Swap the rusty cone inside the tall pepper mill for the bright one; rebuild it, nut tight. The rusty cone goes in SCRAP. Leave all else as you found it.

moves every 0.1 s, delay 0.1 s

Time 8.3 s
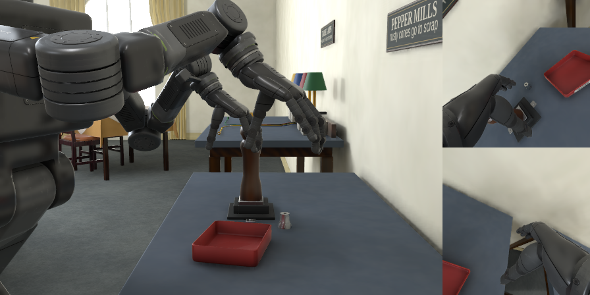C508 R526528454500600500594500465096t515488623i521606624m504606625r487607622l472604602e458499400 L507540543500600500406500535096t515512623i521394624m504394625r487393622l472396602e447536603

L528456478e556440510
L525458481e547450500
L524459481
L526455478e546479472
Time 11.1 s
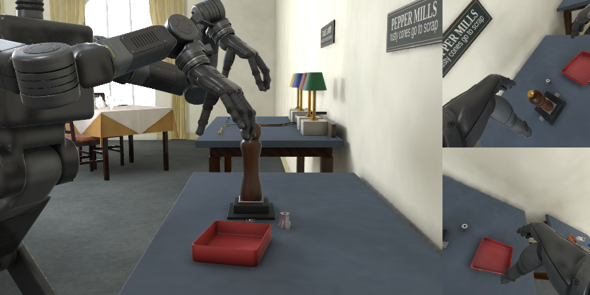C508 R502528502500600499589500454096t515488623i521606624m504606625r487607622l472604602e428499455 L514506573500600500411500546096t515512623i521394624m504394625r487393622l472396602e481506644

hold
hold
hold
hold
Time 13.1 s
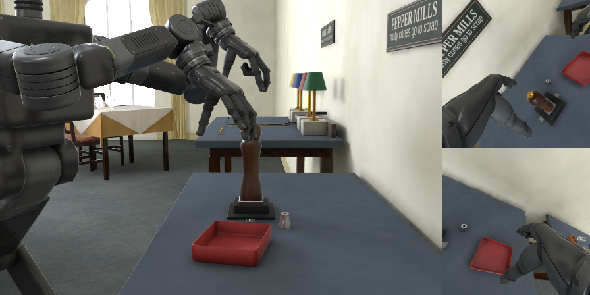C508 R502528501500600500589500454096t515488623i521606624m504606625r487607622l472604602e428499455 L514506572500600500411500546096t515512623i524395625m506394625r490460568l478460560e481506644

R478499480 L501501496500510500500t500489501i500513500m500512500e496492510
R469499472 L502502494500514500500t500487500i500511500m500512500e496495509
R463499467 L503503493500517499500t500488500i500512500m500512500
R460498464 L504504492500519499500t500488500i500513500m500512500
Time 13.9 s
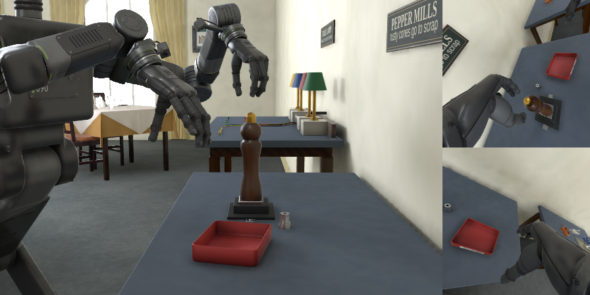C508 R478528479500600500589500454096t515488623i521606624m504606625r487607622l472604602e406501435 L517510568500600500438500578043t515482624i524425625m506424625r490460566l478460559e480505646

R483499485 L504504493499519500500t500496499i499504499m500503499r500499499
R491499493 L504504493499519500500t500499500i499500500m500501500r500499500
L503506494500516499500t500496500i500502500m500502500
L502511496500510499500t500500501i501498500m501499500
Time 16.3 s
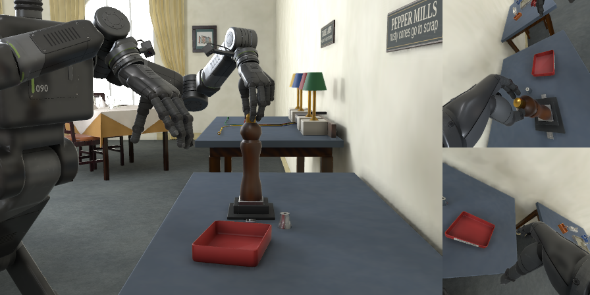C508 R473528474500600500589500454096t515488623i521606624m504606625r487607622l472604602e397500430 L519525564500600500466500594030t515474624i523429625m507429625r490459566l479460559e478512645

Lt501491498i500506499m500506499r500500497l500500497
Lt501485496i499509498m500508498
Lt501487496m500507498r500500497
Lt501488497i499507499m500506499r500500497l501499498
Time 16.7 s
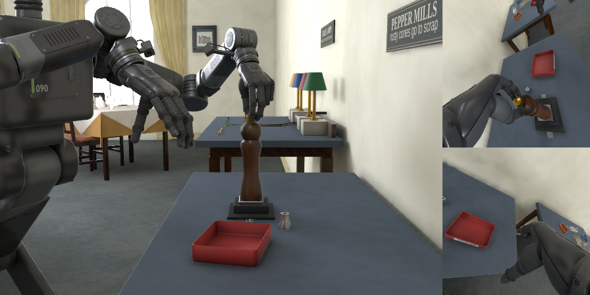C508 R473528474500600500589500454096t515488623i521606624m504606625r487607622l472604602e397500430 L519525564500600500466500594019t516469623i523434625m506435624r490460563l479460557e477512646

Ll501499498
Lt501487496m499506498r500500497l500499498
Lt501485496i500507498m499507498l500500498
Lr500499497l500500498
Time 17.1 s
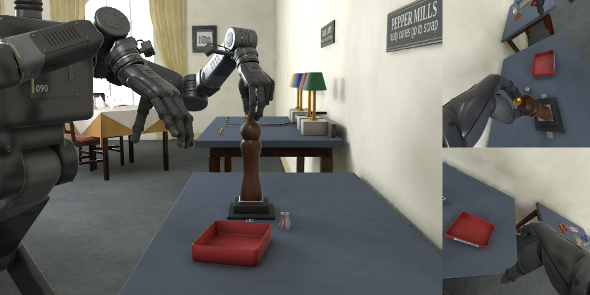C508 R473528474500600500589500454096t515488623i521606624m504606625r487607622l472604602e397500430 L519525564500600500466500594018t515469623i523435625m506437624r490460560l479459554e477512646

hold
hold
L498499500500480500500t502482494i498509498m500507497r499499499l500499499
L498499500501460500500t503477492i498511497m500510496
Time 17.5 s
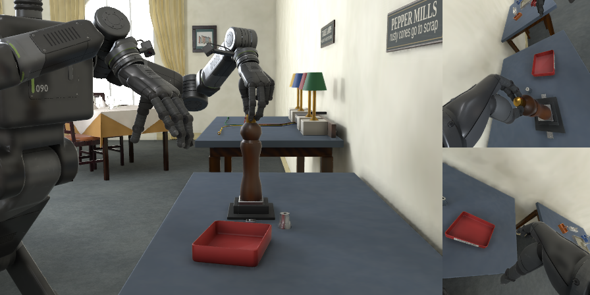C508 R473528474500600500589500454096t515488623i521606624m504606625r487607622l472604602e397500430 L519525564500600500466500594017t515469624i524436625m506438625r491459557l479459552e477512646

L497499500500448500500t503476491r499499499l500499499
L498499499500446499500t504475491i498513496m500511496r500499499
L498499498500445499500
L498499498500447500500m500512495e518505466
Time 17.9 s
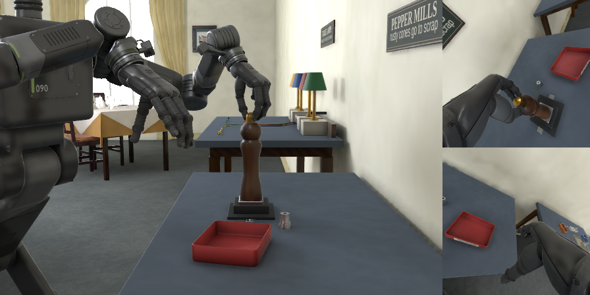C508 R472528474500600500589500454096t515488623i521606624m504606625r487607622l472604602e397500430 L519525565500600500419500558016t514468624i524436625m506438625r490458556l478458551e478512645

Re500503501 L498499498500455500500r500499500e518495470
L498499499501463500500t505475490e517485477
L498499499501468500500e517472484
L498499498501469500500e518455490
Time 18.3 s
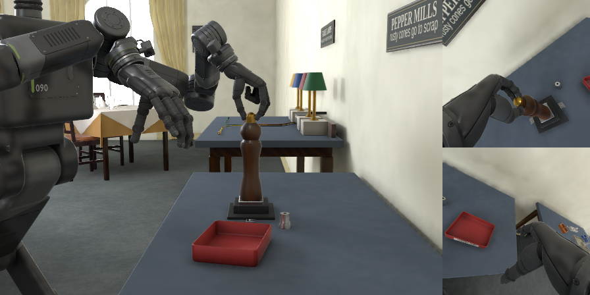C508 R473528474500600500589500454096t515488623i521606624m504606625r487607622l472604602e397501430 L519524564500600500400500500016t514468624i524436625m506438625r490457556l478458551e484511635

L498499499500469501500e516442492
L499500500500469501500e513439489
L499500500500467501500e510441484
L499500499500461500500e509443473
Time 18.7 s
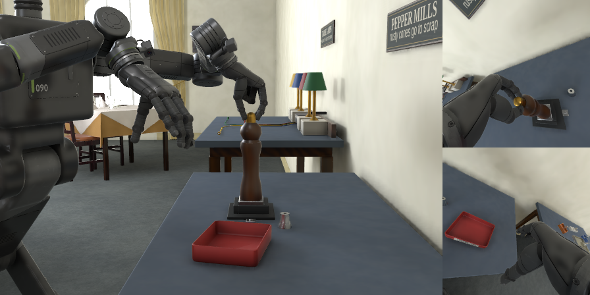C508 R473528474500600500589500454096t515488623i521606624m504606625r487607622l472604602e397501430 L519524564500600500409500459016t515468624i524436625m506438625r490457556l478458551e490491631

L499500499500454500500e506445466
L499500499500449500500e503453462
L499499499500449501500t504480493i498511497m499509496e501461461
L499500499500465500500t501492498i499504499m500504499e499475474
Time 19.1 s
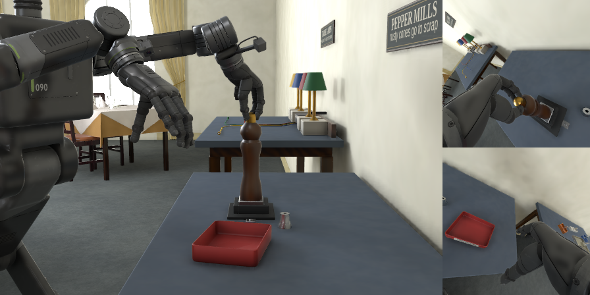C508 R473527474500600500589500454096t515488623i521606624m504606625r487607622l472604602e397500430 L519524564500600500447500415016t515468624i524436625m506438625r490457556l478458551e493470619

L499499499500487500500t500501500i500499500m500499500
L499499500500518500500t500501500i500499500e496490507
L500500501500543501500t500501500i500499500m500499500
L500499501500557500500t500502500i500498500m500498500
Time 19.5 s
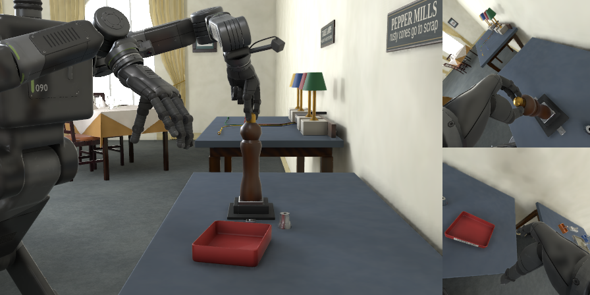C508 R473528474500600500589500454096t515488623i521606624m504606625r487607622l472604602e397501430 L519524564500600500467500406020t515470624i524434626m506436625r490457556l478458551e492463614

L500499501500562500500t500504500i500496500m500496500e487501546
L500499500500562500500i500498500m500496500
L500499500500561500500e479509555
L499499500500562500500t500501500r500500503l500500502
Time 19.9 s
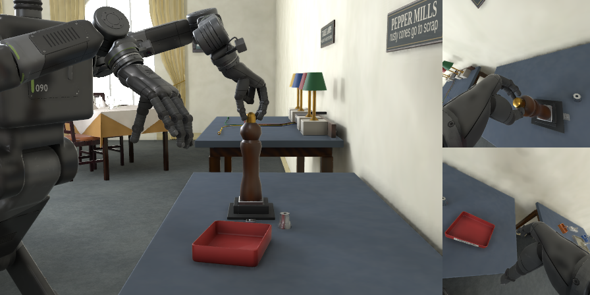C508 R472528474500600500589500454096t515488623i521606624m504606625r487607622l472604602e397501430 L519524564500600500409500458027t515473624i524431626m506432625r490457556l478458551e487462630

L498499500500561500500t500501500r500500504l501502505
L499499500499557500500r500501504l500501503
L499499500499553500500r500504505l500502505e480515531
L500498500499549500500r500503504
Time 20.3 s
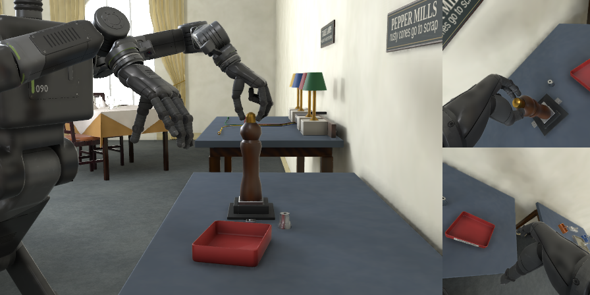C508 R472528474500600500589500454096t515488623i521606624m504606625r487607622l472604602e398501430 L519525564499600501407499537028t515474624i524431626m506431625r490457560l478459555e478469650

L500498500499546500500r500502503l501501503
L500499500499544500500r500500502
L499499499499544500500l501500501
L499498499499545500500r500499501l500500501e509510492
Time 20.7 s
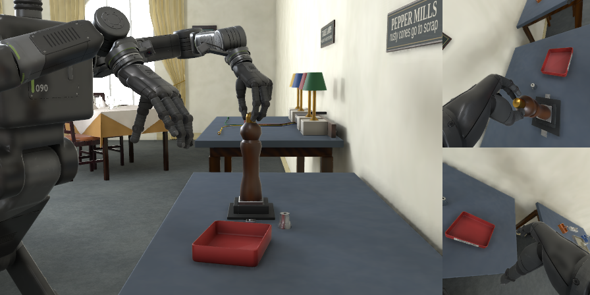C508 R472528474500600500589500454096t515488623i521606624m504606625r487607622l472604602e397501430 L519525564500600501448499585029t515475624i524431626m506431625r490461564l479461558e475473655

L499499499500546500500t500499500i500503500m500502500r500499501e515515486
L499499500500551500500t500496500i500506500m500505500
L498499500500554500500i500506500
L498498499499539499500t500496500i500506500m500505500
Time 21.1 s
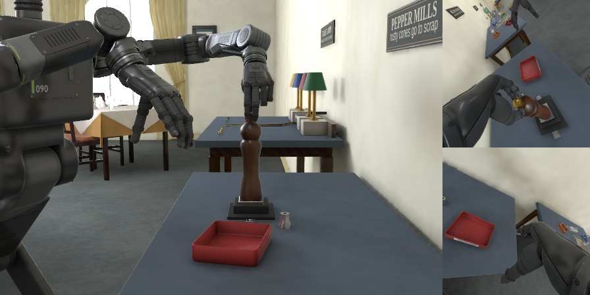C508 R472528474500600500589500454096t515488623i521606624m504606625r487607622l472604602e398502430 L519525564499600501508499600025t515473624i524434626m506434625r490460566l478461559e480478650

L498499498499517499500t500501500i500506500m500505500
L498499500500486499500i500502500m500505500
L499499500501461500500m500505500
L499499501500449500500t500496499i499504499m500501499
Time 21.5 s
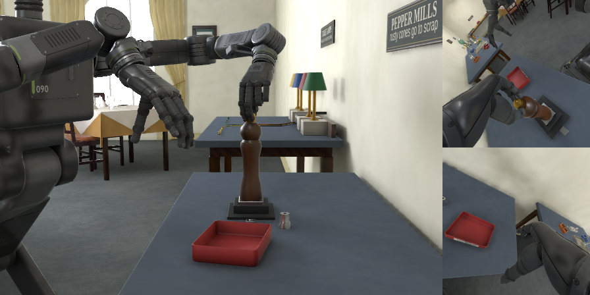C508 R473528474500600500589500454096t515488623i521606624m504606625r487607622l472604602e398501430 L519525564500600500535500594020t516474624i524440626m506439626r490460566l478461559e483479646

L499499500500449500500t501486497i498509497m500506497r500500498l500500499e481495523
L499499500500451500500t503477493i498513495m500510494r500500497l501500497
L499499499500453500500t504473491i497514495m499513494r500500497
L499499499499454499500i497514495m499513494r500500497l501499497
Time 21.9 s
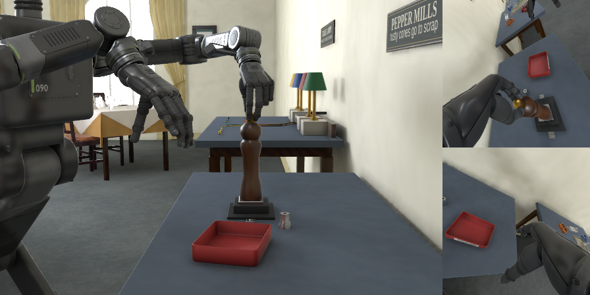C508 R473527474500600500589500454096t515488623i521606624m504606625r487607622l472604602e397501430 L519525564499600501468499595017t514472624i524441625m506439625r490460564l479461558e476477655

L499498500500453499500r500500497
L499498500500451500500i497515494m500513494r500500497l500500498
L499498500500449500500r500500497l500500498
L499499500500445500500
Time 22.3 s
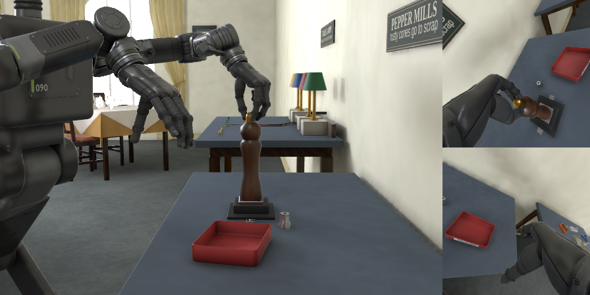C508 R472528474500600500589500454096t515488623i521606624m504606625r487607622l472604602e397501430 L519525564500600500419499558016t514471624i524441626m506440625r490460560l479460555e476476654

L499499500500441500500t505474491r500499497l500499498e526486458
L498499499500439500500
L498498500501438500500e525485445
L498499500501438500500r499499499l500499499e520480443
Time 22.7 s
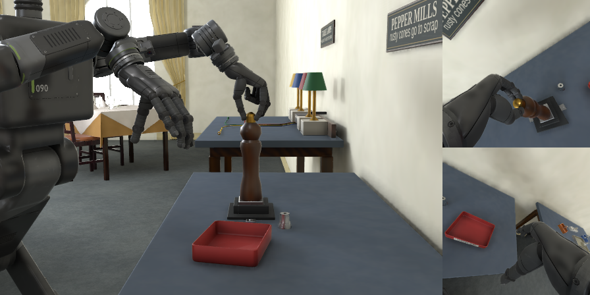C508 R473528474500600500589500454096t515488623i521606624m504606625r487607622l472604602e398501430 L519525564500600499401500485016t515471624i524441626m506440625r490459557l479459552e485472639

L497499499501438501500e512468443
L497499499501438501500e504459443
L497499500501442501500t503480494i498511496m499510496r500499499e499463449
L498498500501461500500t501493499i499504499m500504499r501500500e497475466
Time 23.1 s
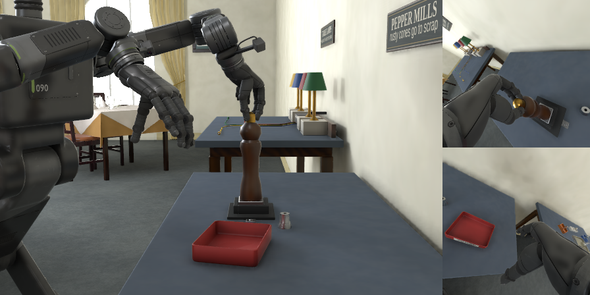C508 R473528474500600500589500454096t515488623i521606624m504606625r487607622l472604602e398501430 L519525564500600500444500417016t515471624i524441626m506440625r490458556l478458552e491461618

L498498499500487500500t500501500i500499500m500499500r500501500
L499499500499520500500t500501500i500499500
L499499500499545501500t500502499i500499499m500499499
L499499500500558500500t500502500i499499500m500498500e490496540
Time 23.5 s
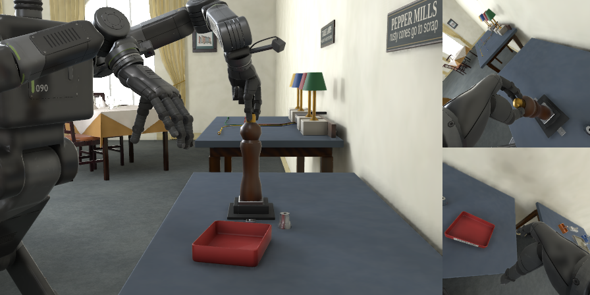C508 R473528474500600500589500454096t515488623i521606624m504606625r487607622l472604602e397501430 L519524564500600500465500406020t515473624i525439626m506438626r490459556l478458551e489454612

L499499500500561500500t500505500i500494500m500494500r500500501l500501501
L499499499500562500500t500504500i499491499m500493500r500500504l500500503
L499499499500562500500t500501500i499494499r500499505l501502505
L499499500500561499500i500498500m500498500r500501506l500501503
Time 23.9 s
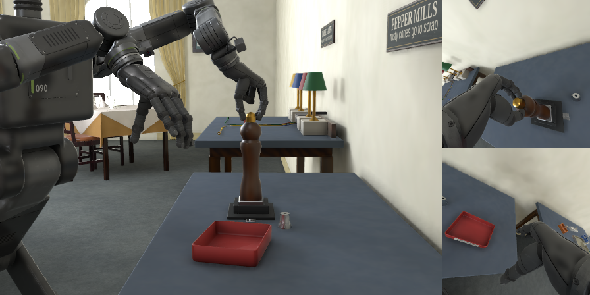C508 R472528474500600500589500454096t515488623i521606624m504606625r487607622l472604602e397501430 L519524564499600500408499460030t515477624i524433626m506432625r490459558l478459553e485455629

L499498501500560499500t500498500i500501500
L499498501500556500500i500501500m500501500r500501503l500500502
L499498500499551500500r500500502
L499499500499547500500r500500502
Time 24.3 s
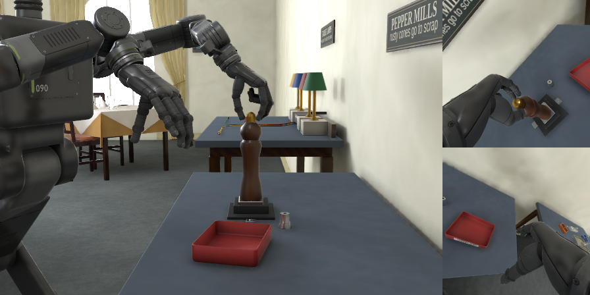C508 R472528474500600500589500454096t515488623i521606624m504606625r487607622l472604602e397501430 L519524564500600501408499539030t515476624i524431625m506431625r490460564l478460556e477465649

L499499500499544500500l501500501
L500499500499543500500
L500499500500543500500l500500501e504513499
L500499500500544500500e510518493
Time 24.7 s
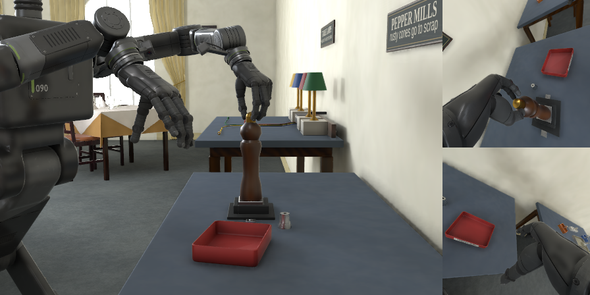C508 R472528474500600500589500454096t515488623i521606624m504606625r487607622l472604602e397501430 L519524564500600500447500585029t515475624i524431625m506431625r490460566l479460558e474471655

L499499500500546500500t500499500i500501500m500501500l500501501e515521487
L498499499500550500500t500496500i500504500m500505500
L498499499500554500500i500504500
L498498498499542500500t500496500i500505500m500505500
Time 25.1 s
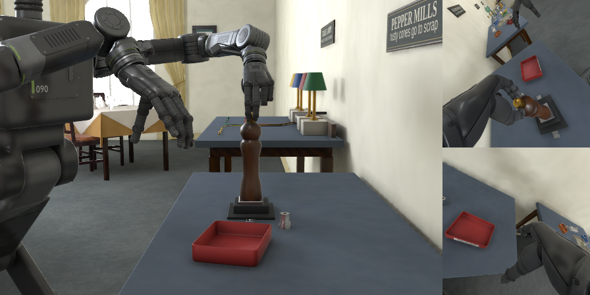C508 R472528474500600500589500454096t515488623i521606624m504606625r487607622l472604602e398502430 L519525564500600501506499600027t515474624i524432625m506433625r490460566l478461559e479477650

L498499499499522500500t500501500i500505500m500505500
Li500505500m500505500
L498499500500501499500i500505500m500499500
L499499500t499498500i500501500m500501500
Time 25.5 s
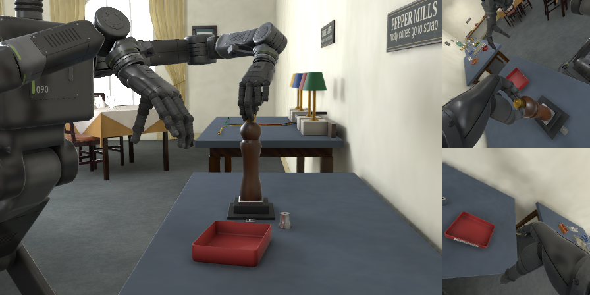C508 R473528474500600500589500454096t515488623i521606624m504606625r487607622l472604602e398502430 L519524564500600500542501591021t516474624i524438625m506439626r490460566l478461559e484478644

Lt500487497i499504498m500506497r500499499l501500499
L500499500501493500500t500485496i499505498m500508497r500500497l501500497
L500499500501472500500t500488497m500506498
L500499500500453500500t500487496i499506498m500507497r500500497l501500497
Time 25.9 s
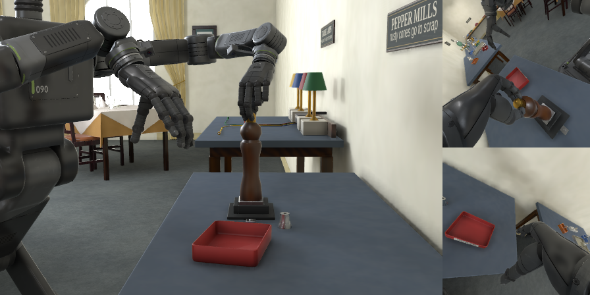C508 R473528474500600500589500454096t515488623i521606624m504606625r487607622l472604602e398502430 L519524564500600500540500592018t517472624i524439625m506439625r490460565l479461558e484478644

L499499501499448499500r500500497
L499499501499450499500t500486496r500500497l500500498e481494522
L499499500500452500500t500485496i498507498m499509497r500500497l500500498
L499499499500453500500t500483495i498508497m499509496l500499498
